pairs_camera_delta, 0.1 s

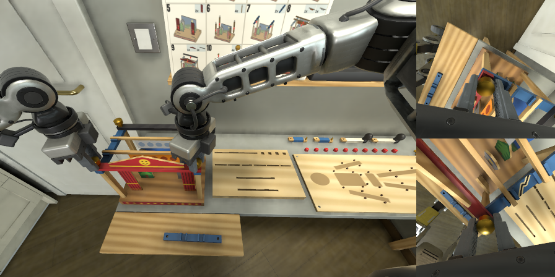R -29 64 419, 0 68 73, 48 -64 60, 26. L -299 61 422, 0 68 73, -25 -71 66, 26. Base. Head -7 47. Camera 593, 0 -68 -73

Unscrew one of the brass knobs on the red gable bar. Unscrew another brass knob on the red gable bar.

R: position x=+0 y=+0 z=+0 rotation rx=+0.0 ry=-1.6 rz=-1.8 grip=-10 | L: position x=+0 y=+0 z=+0 rotation rx=+0.1 ry=-1.9 rz=-2.1 grip=-10 | base forward=+0 left=+0 turn_left=+0.0
